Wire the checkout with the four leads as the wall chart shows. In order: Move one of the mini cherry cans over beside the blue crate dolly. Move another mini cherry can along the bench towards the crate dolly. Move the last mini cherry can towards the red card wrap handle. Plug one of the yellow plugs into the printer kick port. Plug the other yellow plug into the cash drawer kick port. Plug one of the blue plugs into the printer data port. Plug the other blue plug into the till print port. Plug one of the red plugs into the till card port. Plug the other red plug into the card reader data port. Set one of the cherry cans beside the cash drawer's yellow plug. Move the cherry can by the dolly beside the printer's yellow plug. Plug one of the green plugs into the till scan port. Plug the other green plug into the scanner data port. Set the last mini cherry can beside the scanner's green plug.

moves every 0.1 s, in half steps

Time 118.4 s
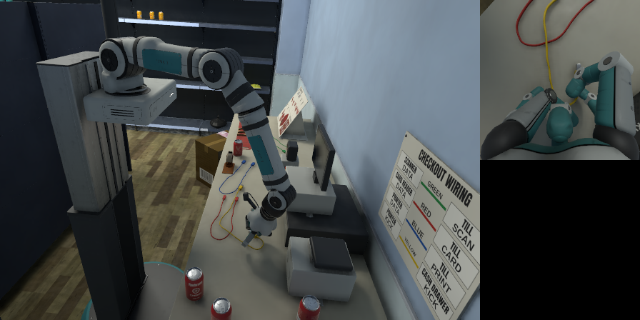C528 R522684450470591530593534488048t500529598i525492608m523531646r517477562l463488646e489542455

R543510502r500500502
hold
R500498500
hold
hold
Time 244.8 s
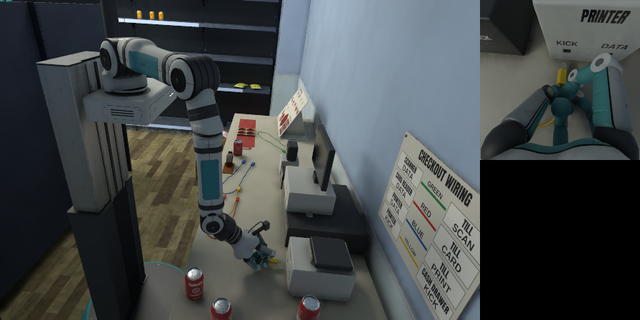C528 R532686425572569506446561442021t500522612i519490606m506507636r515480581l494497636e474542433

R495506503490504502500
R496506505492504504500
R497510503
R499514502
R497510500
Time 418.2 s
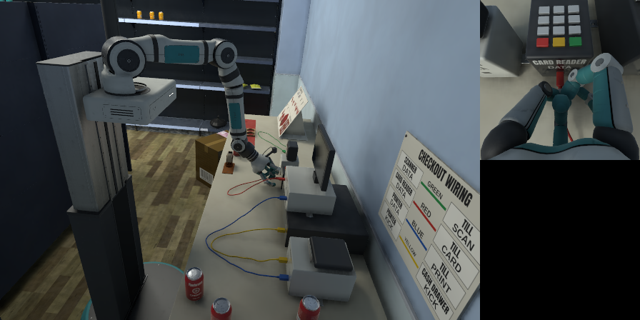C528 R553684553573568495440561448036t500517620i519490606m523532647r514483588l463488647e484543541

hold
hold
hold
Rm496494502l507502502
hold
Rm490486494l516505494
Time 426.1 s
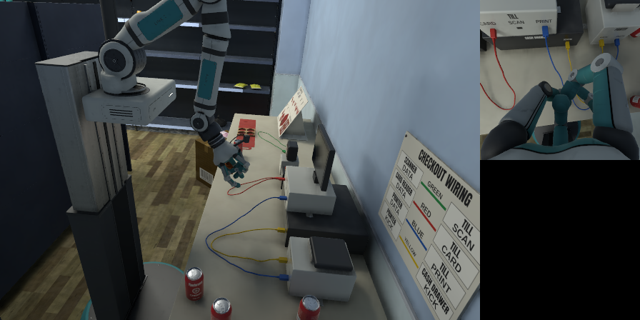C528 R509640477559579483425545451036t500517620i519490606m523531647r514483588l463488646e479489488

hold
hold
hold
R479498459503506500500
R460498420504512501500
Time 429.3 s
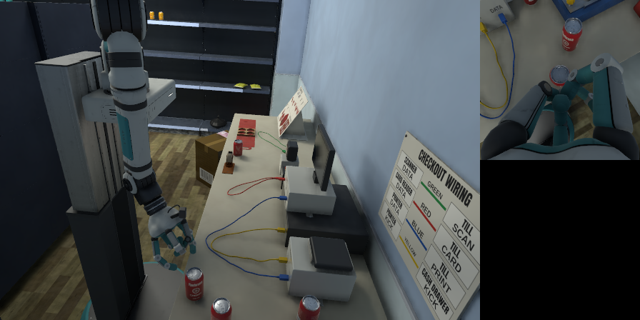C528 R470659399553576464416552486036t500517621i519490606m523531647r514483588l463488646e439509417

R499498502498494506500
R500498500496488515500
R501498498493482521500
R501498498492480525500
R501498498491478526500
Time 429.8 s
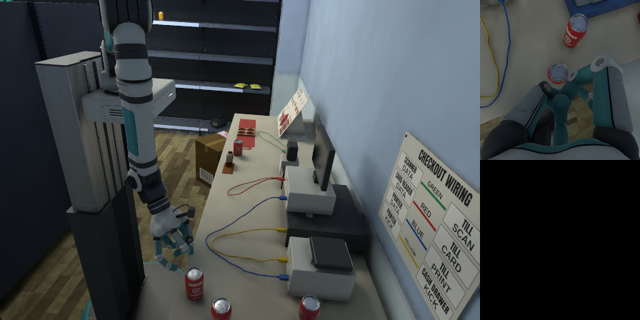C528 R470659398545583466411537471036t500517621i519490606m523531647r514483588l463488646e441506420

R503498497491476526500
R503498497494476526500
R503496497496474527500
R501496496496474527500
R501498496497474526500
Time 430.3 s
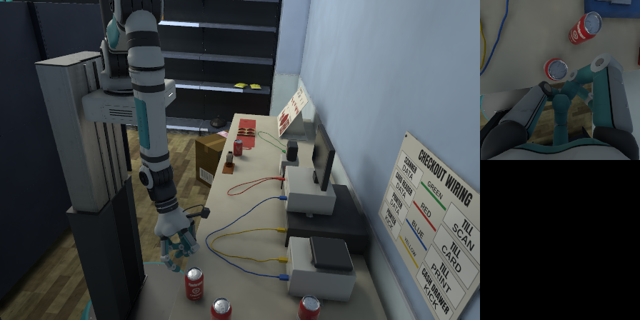C528 R471659397531591471415512449036t500517621i519490606m523531647r514483588l463488646e446501424

R501498496500474526500
R501498496501474524500
R503498497504474524500
R501498496504472524500
R501496496507472524500
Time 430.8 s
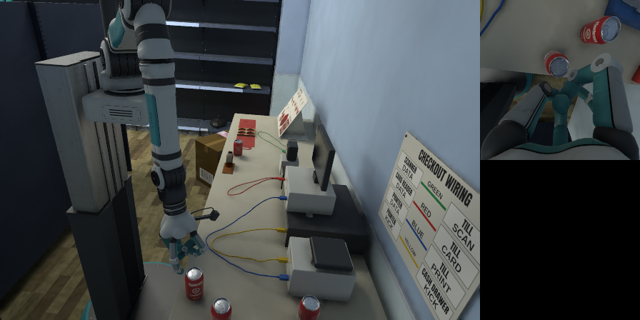C528 R471659396516596479430496428036t500517620i519490606m523531647r514483588l463488646e449499427

R502496494509472520500
R502498494510472519500
R501498493514472517500
R501498493517472514500
R502498494520472511500
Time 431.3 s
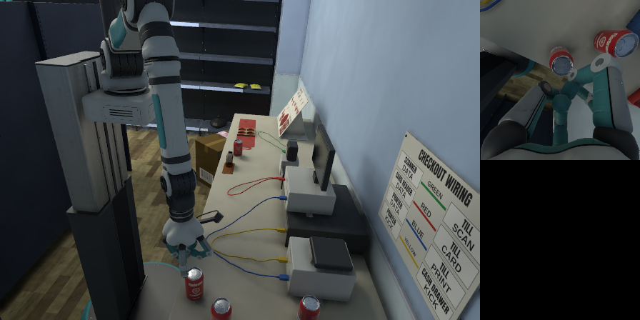C528 R471659394504600494452497412036t500517621i519490606m523531647r514483588l463488646e450501428

R499500494522472508500
R501498493525472505500
R501498493526472500500
R499498494525474495500
R498498493525476492500
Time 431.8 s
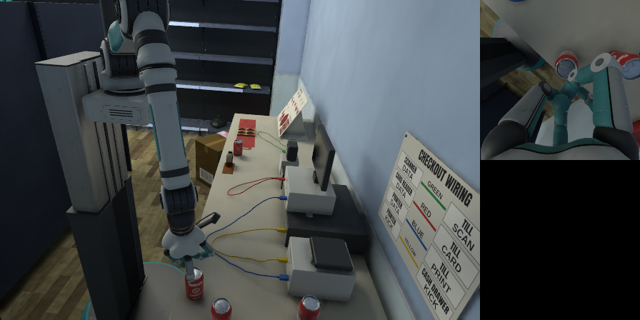C528 R472659392502598518476518405036t500516621i519490606m523531647r514483588l463488646e448506423

R498500493526476488500
R501500493526478485500
R498498493524480481500
R499498494523480478500
R498500496522482477500
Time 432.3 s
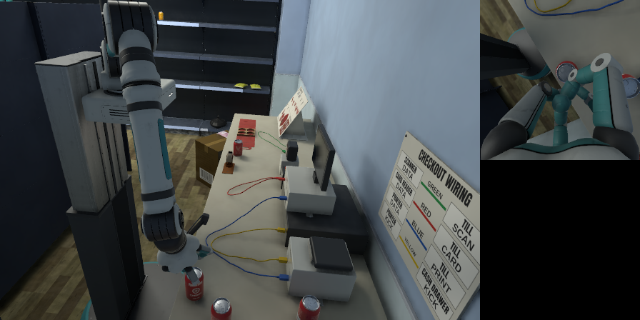C528 R472659391511591541500541409036t500517621i519490606m523531647r514483588l463488646e444516416

R498500496520484475500
R498500496517484473500
R497500495514486473500
R497500497513488475500
R498498499511492480500
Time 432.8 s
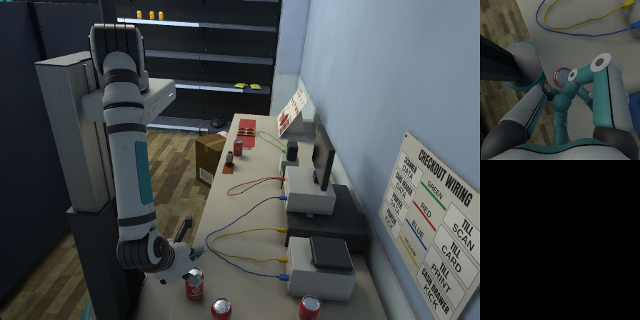C528 R473659390525579556523551417036t500517621i519490606m523531647r514483588l463488646e438526411

R500498500506494487500
hold
hold
R499498502500500500500
hold
hold
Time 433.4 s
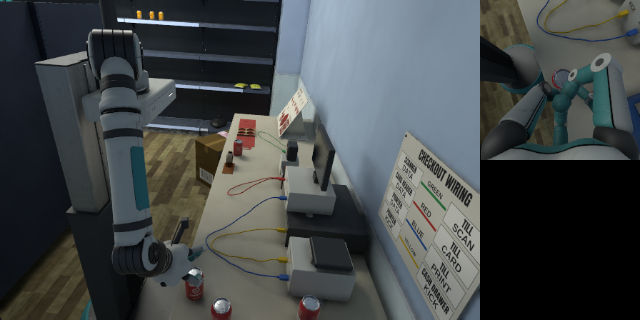C528 R473659389527577558527552419036t500517621i519490606m523531647r514483588l463488646e437529410

Rm506508500l490497500
hold
Rl492497500
hold
hold
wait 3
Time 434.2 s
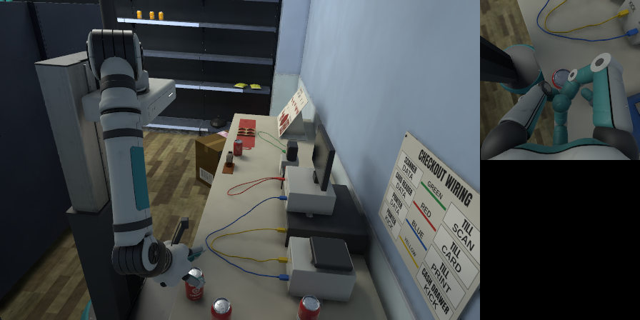C528 R473659389527577558527552419042t500516621i519490606m529539647r514483588l454485647e437529410

hold
R509514515
R518530525501500498500
R518540528
R515542523
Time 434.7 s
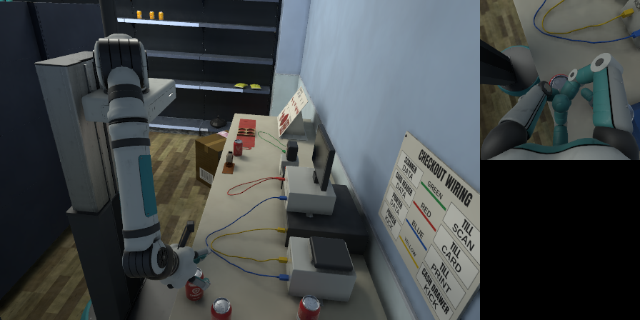C528 R476666394527576559527552419042t500517621i519490606m529539647r514483588l454485647e439533411

R510540516
R502530510
R499516504
hold
hold
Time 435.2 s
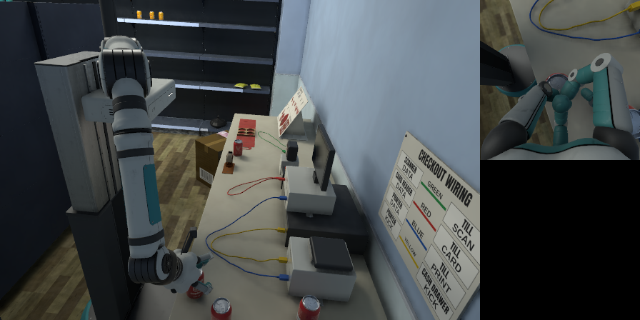C528 R477671395527577558527552419043t500517619i519490606m529539647r514483588l454485647e440538411

hold
hold
R498500506
Rm499499500l502500500
Rm495494503l507502503
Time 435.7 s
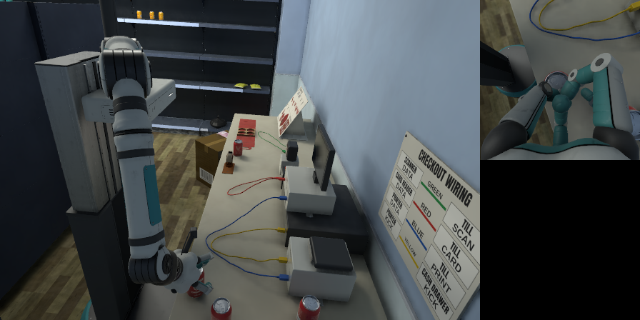C528 R477671395527576558527552419042t500517620i519490606m529539647r514483588l454485647e440538411

hold
Rm494491500l510504501
Rm492488498l513505498
Rm492488497l514505497
Rm492490498l513504497
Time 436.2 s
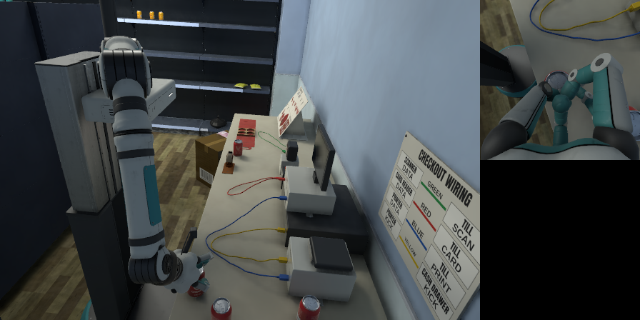C528 R477671395527576559527552419031t500517620i519490606m519525647r514483588l467489648e440538411

Rm492490497l514504496
Rm492490497l515505495
Rm491490496
Rt500503496l513507495
Rt500503496
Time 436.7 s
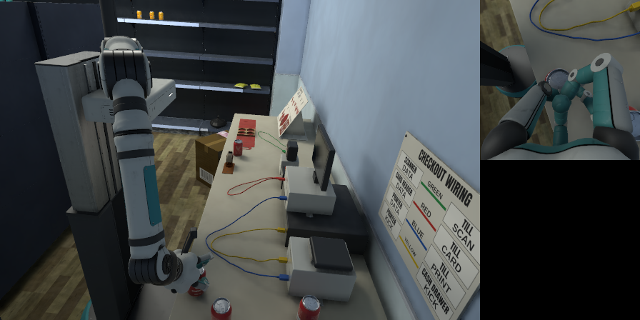C528 R477672395527576559527552419029t500517621i519490606m519523648r514483588l470488648e440538411

hold
hold
R499482502
R499458502
R502438504
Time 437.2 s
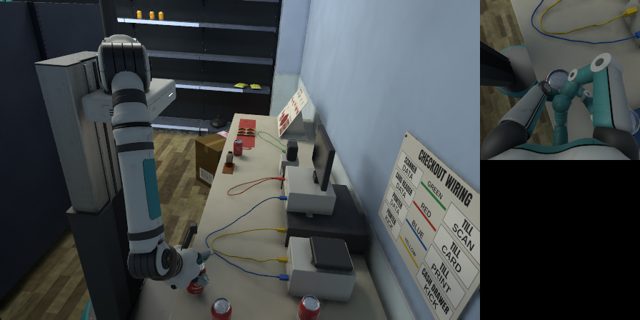C528 R477666395527576558527552419030t500517621i519490606m519523648r514483588l470489648e440534411

R505430509500502500500
R518440528502502501500l513505495
R536460551504502501500
R551478568506504499500
R557490576506504499500
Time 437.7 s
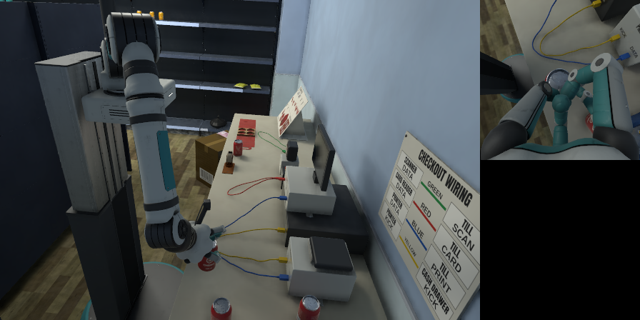C528 R486655407529575559524554420030t500517621i519490606m519523648r514483588l470489648e445521415

R557496578506502499500
R557498578506502499500
R557498578
R559496580502500501500
R559496580
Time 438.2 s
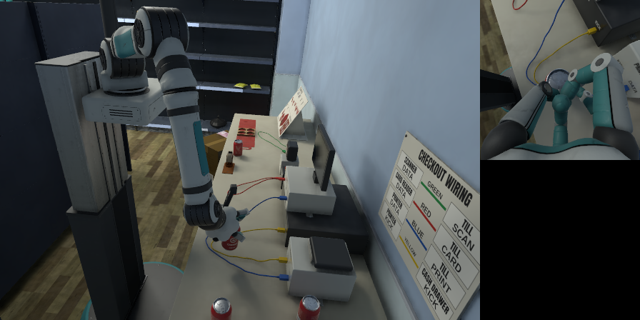C528 R501655426529574561523557421030t500517621i519490606m519523648r514483588l470489648e458517424

R557496578
R557496578500500500500
R557496578499498502500
R557498578497498500500
R557498578497498497500
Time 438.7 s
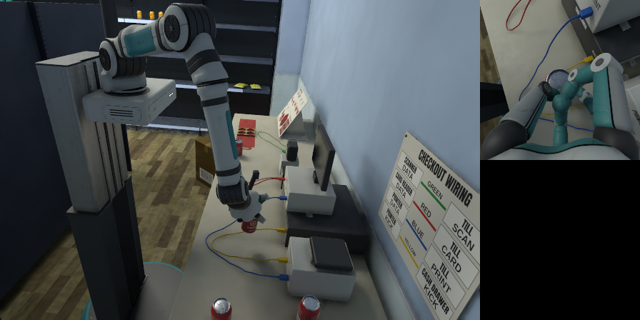C528 R519655449527575561524556420030t500517620i519490606m519523648r514483588l470489648e471515436

R557496578497498497500
R557496578497498497500
R554500573497498497500
R546506564497498497500
R531520544497500497500
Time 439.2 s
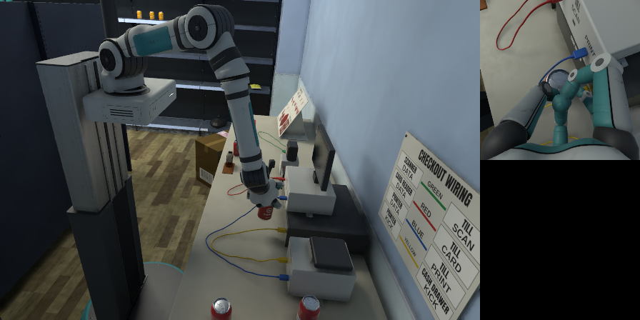C528 R534657468527577559526553419030t500517620i519490606m519523648r514483588l470488648e481515451

R515536523
R504546508
R500550500
R498544499
R498534499
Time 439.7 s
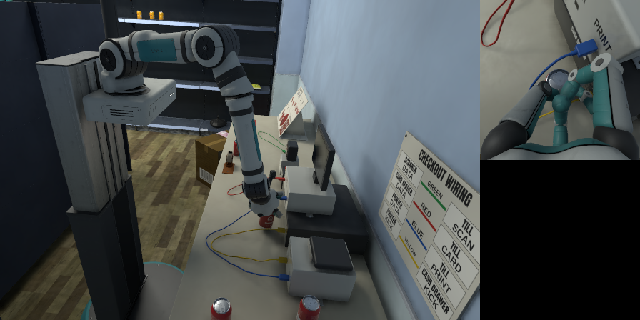C528 R536669470527577558526552419030t500517621i519490606m519523648r514483588l470488648e485526452

R497520500
R497508500
hold
hold
Rm494495497l508504497
Rm507509500l489496500
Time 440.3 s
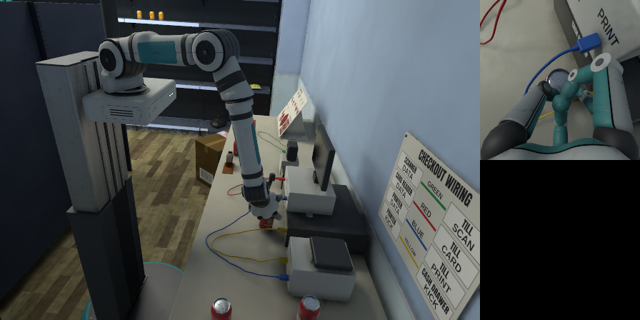C528 R536671470527577558526552419030t500517621i519490606m520523648r514483588l470487648e485528451

Rm506508499l490497500
Rm505508499l490497499
Rm504506500l494498500
Rm502503501l499500500
Rm500500501l502501501
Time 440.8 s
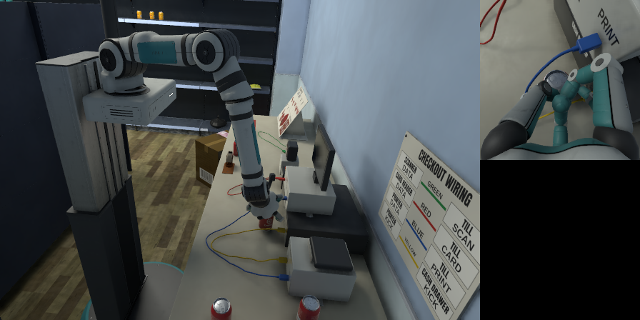C528 R536671470527577558526552419038t500517621i519490606m526532648r514483588l460484648e485528451

hold
hold
hold
hold
R494476492
R488450483
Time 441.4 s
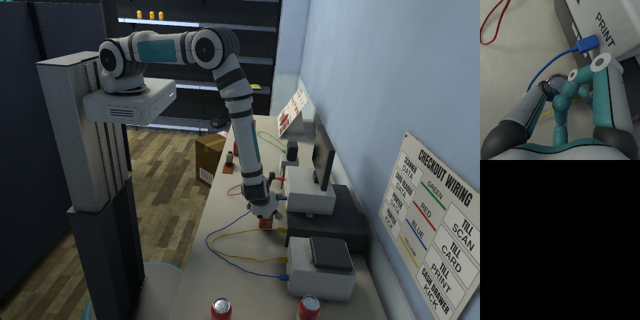C528 R535668469527577558526552419036t500517621i519490606m525531648r514483588l462485648e485527451

R485432474m500501500l499500499
R474430468500502500500m500502499l498501499
R451448459500508500500m500503499
R427472453500516500500l498501499
R417490447502522501500m500502499
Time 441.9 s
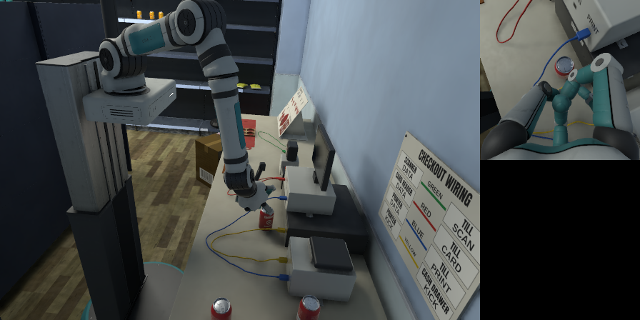C528 R523655458533577555519552417038t500517621i519490606m525534647r514483588l460486647e476512445

R415500440502524501500
R424502432502528501500l499500500
R433502427500534503500
R444502423500536503500
R452504419500534503500
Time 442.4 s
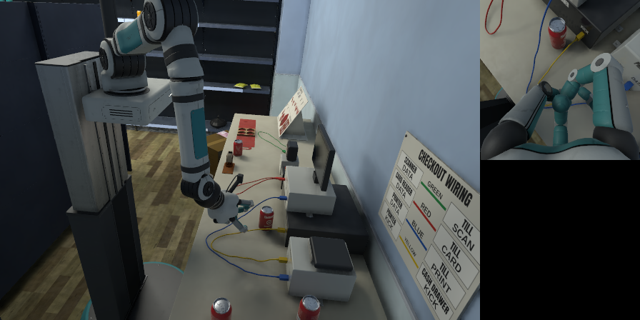C528 R505656438546577545493553416038t500517621i519490606m525534647r514483588l460486647e462509431

R455504416500534503500
R456502415502536501500
R455502413502536501500
R454502411499536502500
R454502411497534500500
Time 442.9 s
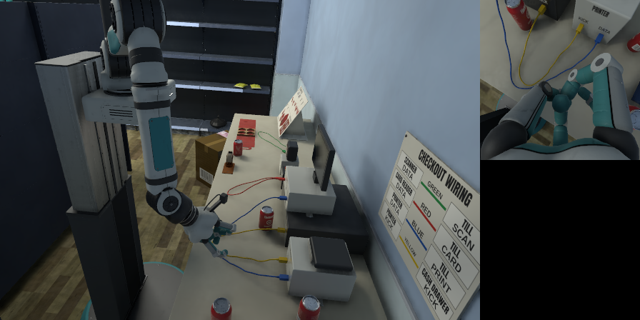C528 R495657416557577530468554422038t500517620i519490606m525534647r514483588l460486647e447511420

R454502411497534500500
R453502412496532499500
R457502410496532499500
R471502409496532499500
R488502407496532499500
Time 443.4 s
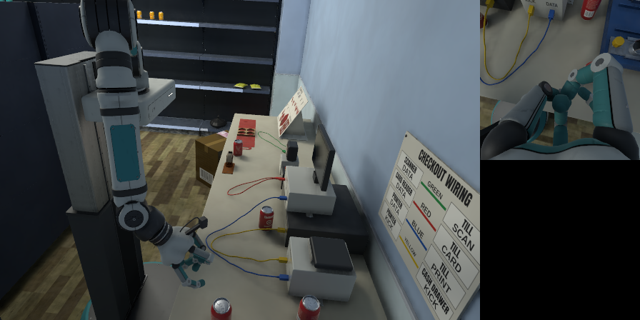C528 R484658387564577507444552436038t500517620i519490606m525534647r514483588l460486647e435513414

R510502415497530500500
R527500429499526502500
R529500449499520502500
R520500467498514499500
R508498484
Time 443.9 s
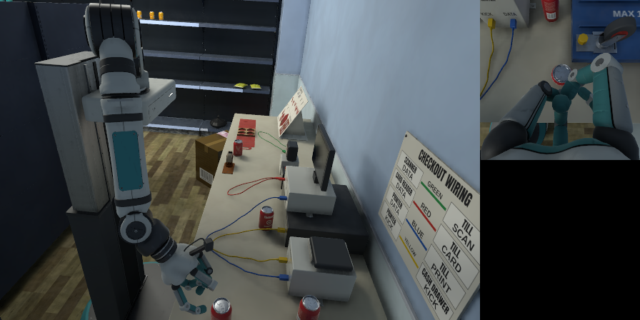C528 R489659371564577495433552447038t500517621i519490606m525534647r514483588l460486647e436517413

hold
R499498502
hold
hold
Rm504505500l494498500
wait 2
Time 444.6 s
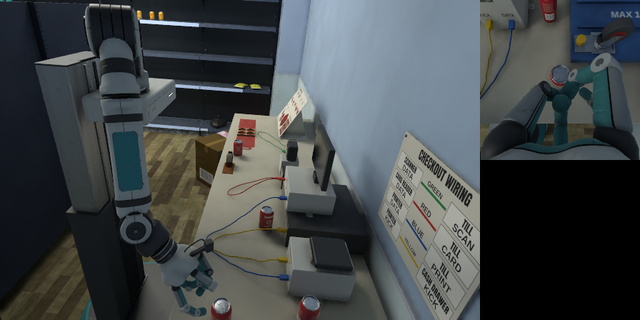C528 R489659371564577494433552447040t500517621i519490606m527536647r514483588l457486647e436518413

hold
Rl499500500
hold
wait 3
R518510500
R537526496
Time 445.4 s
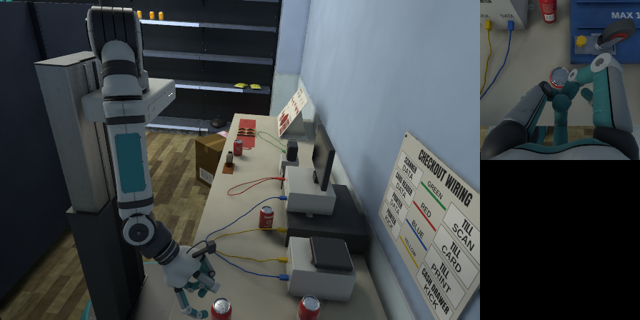C528 R492661371564577494433552447042t500517621i519490606m529539647r514483588l454485647e437519413

R541538497
R534542497
R520540498
R510530500
R502516501
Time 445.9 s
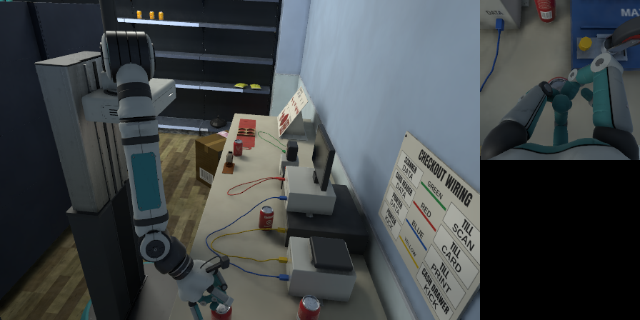C528 R499670369564577494433552447043t500518617i519490606m529539647r514483588l454485647e442529412

hold
hold
hold
Rm493491500l511504500
Rm495494503l507502502
Rm494492501l509503501
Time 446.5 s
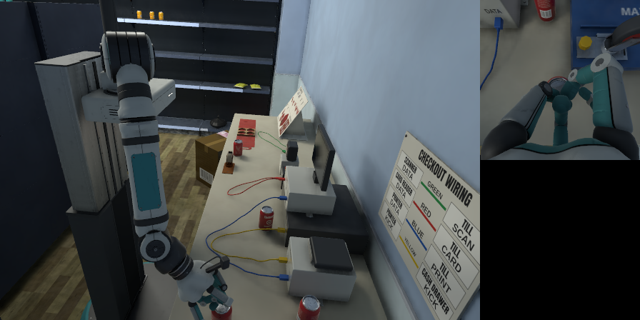C528 R498670369564577494433551446040t500518617i519490606m526536647r514483587l458486647e442530412

Rm493491500l511504500
Rm492489498l512504498
Rm492489498l512504498
Rm492489497l513505497
Rm492489496
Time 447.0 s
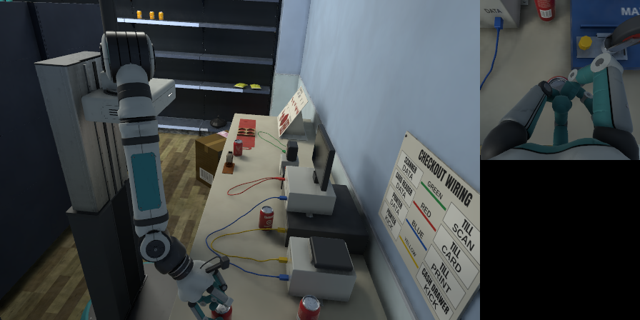C528 R498670369563577494433551446031t500518617i519490606m519525648r514483587l466488649e442529412

hold
Rm491489495
hold
Rm491490495l512506496
R502502504
R503482505501502498500
R505458509
R512444526503502497500
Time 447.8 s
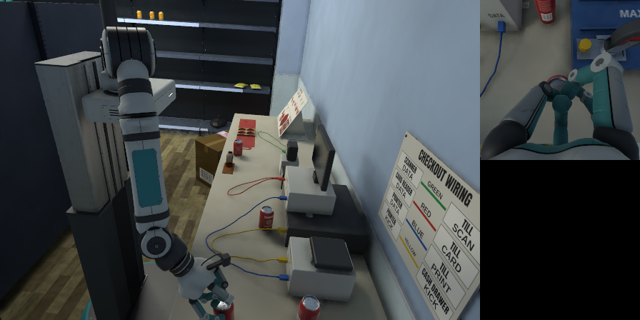C528 R499668370563577494432552447030t500517619i519490606m519524648r514483588l466488649e443526413

R521448546504502495500m491491495
R532468568504502495500
R542488581504502498500
R546498589504502498500
R547498591
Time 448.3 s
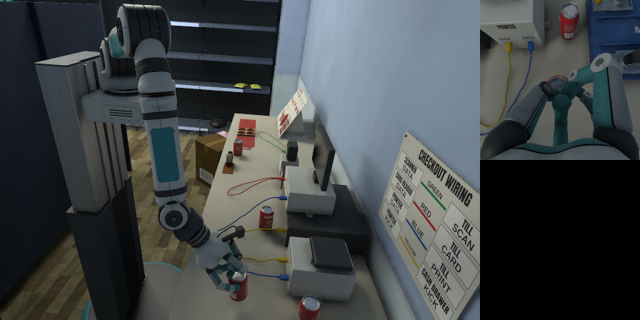C528 R509660388565576495433555451030t500517620i519490606m519524648r514483588l466488649e451516420

R546498589
R546496589
R544496588497498500500
R541498586496496502500
R534510572496496502500
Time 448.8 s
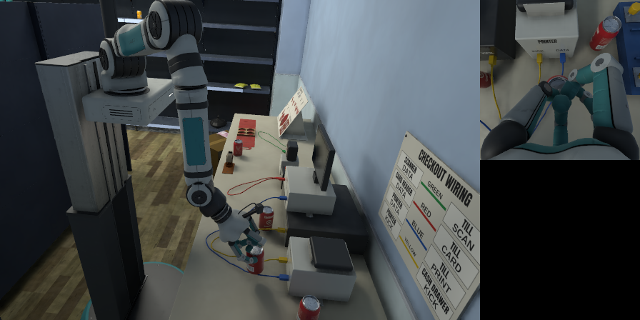C528 R521660411565576495433554449030t500517620i519490606m518524648r514483588l466488649e465513432

R525522552
R513538529
R504544511500498500500
R497542503
R497530500
